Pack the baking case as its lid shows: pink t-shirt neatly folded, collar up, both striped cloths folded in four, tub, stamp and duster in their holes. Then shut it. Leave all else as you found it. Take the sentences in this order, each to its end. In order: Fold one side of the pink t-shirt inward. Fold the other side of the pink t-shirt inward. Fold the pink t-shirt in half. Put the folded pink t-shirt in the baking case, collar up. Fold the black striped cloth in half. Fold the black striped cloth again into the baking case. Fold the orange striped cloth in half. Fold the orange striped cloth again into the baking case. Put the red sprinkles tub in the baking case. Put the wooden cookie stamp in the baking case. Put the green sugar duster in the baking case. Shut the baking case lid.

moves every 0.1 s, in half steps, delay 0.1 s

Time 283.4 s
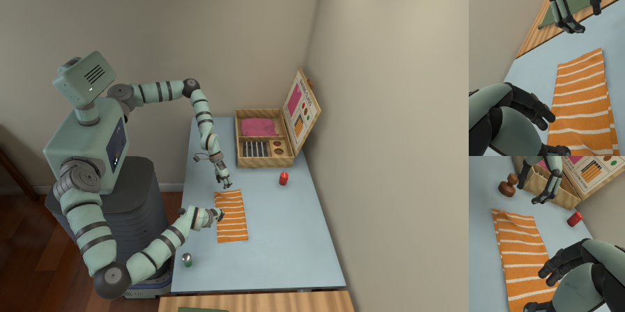C544 R484733398496600508567497574032t512517604i518561605m503562605e424680321 L492733447499600494434503575032t513483605i518438605m503438606e453660530

R504486521499468502500t500498500i500503500m500503500 L526484482505526496500t500502500i500498500e512480464
R505486524498466499500 L523486480504526495500t500502500i500498500m501498500e511494466
R505486526498466496500t500498500i500503500m500502500 L521488479504526495500t500502500
R504488528496470492500 L520488477503526492500t500503500i500498500m500498500
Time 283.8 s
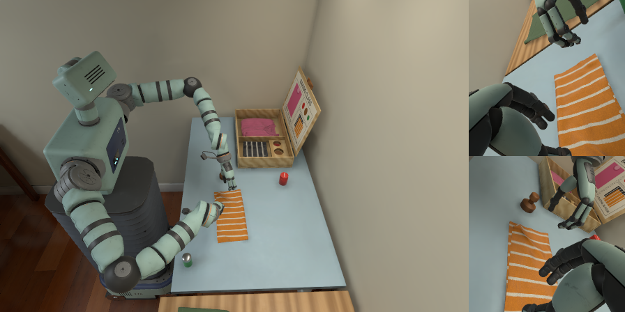C544 R485730402494600505546498589037t513515604i518564605m503564605e430679325 L499730443500600498450502586035t512485605i518436605m503437606e455655522

R503490532497472488500t500497500i500502500m500502500 L517488475503524490500
R503490535497472488500 L516490472503522490500t500503500i500498500m500498500
R503490535497472488500t500497500i500502500m500502500 L516490469503522490500i500498500
R505492536497474488500 L514492468504522491500i500498500m500498500
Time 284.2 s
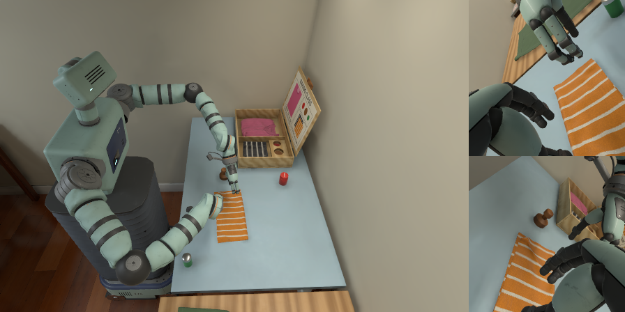C544 R487729409501600502524497597041t513513604i518566605m503566605e435681330 L504728437506600500467502594040t512487605i518435605m503435606e457659517

R505494536497476488500t500498500i500502500m500502500 L513494467504520491500t500502500i500498500m500498500
R503494535496478489500 L512494469502518491500i500498500m500498500
R503494532497480490500t500498500i500502500m500502500 L509494472502516491500t501502500i500498500m500498500
R502494530499482492500 L507496475503514492500
